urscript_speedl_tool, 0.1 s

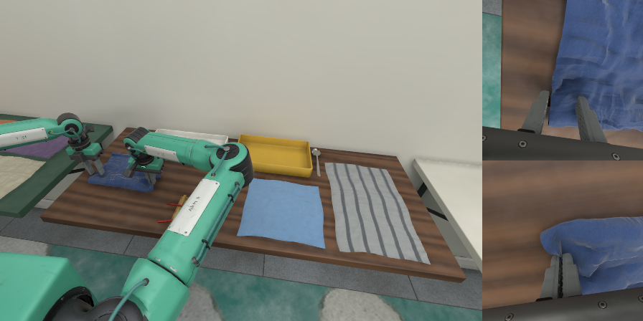R -323 676 715, -2 99 15, -99 -4 10, 3. L -551 669 753, 13 99 -2, 98 -13 -13, 36. Base. Camera 698, 2 62 78, 100 -4 0

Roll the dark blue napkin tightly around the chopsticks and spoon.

speedl(in_tool([0.000, 0.000, 0.000, 0.00, 0.00, 0.00]), a=5) # right
rq_move(244) # right
speedl(in_tool([0.002, 0.008, 0.044, 0.35, -0.04, 0.04]), a=5) # left
rq_move(171) # left
set_base([0.000, 0.000, 0.00])
